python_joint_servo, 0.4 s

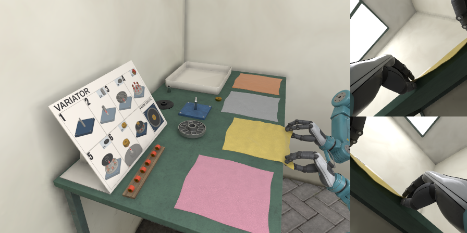R joints 56 33 -102 109 -80 -97 107, 513 -103 2, 98 3 -19, 19 1 98, 4, tips 15 35 125, 21 54 126, 4 54 125. L joints 45 31 -91 108 -87 -92 103, 504 98 2, 98 3 -18, -18 -1 -98, 4, tips 15 -34 124, 21 -56 126, 4 -51 126. Torso joints 159. Base. Camera 598 860 565, 35 -79 -50, -92 -40 0
right.servo_j([0.980, 0.574, -1.789, 1.894, -1.403, -1.686, 1.867])
right.gripper.move(0.004)
right.move_thumb(0.015, 0.035, 0.125)
right.move_index(0.021, 0.054, 0.126)
right.move_middle(0.004, 0.054, 0.125)
left.servo_j([0.788, 0.538, -1.581, 1.879, -1.516, -1.600, 1.790])
left.gripper.move(0.004)
left.move_thumb(0.015, -0.034, 0.124)
left.move_index(0.021, -0.056, 0.126)
left.move_middle(0.004, -0.051, 0.126)
torso.move(0.159)
base.move(0.000, 0.000, 0.000)

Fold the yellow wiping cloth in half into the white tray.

right.servo_j([0.981, 0.573, -1.787, 1.891, -1.401, -1.685, 1.869])
right.gripper.move(0.000)
right.move_thumb(0.015, 0.045, 0.124)
right.move_index(0.021, 0.047, 0.124)
right.move_middle(0.004, 0.047, 0.125)
left.servo_j([0.791, 0.540, -1.579, 1.877, -1.513, -1.597, 1.793])
left.gripper.move(0.000)
left.move_thumb(0.015, -0.042, 0.125)
left.move_index(0.021, -0.047, 0.125)
left.move_middle(0.004, -0.047, 0.126)
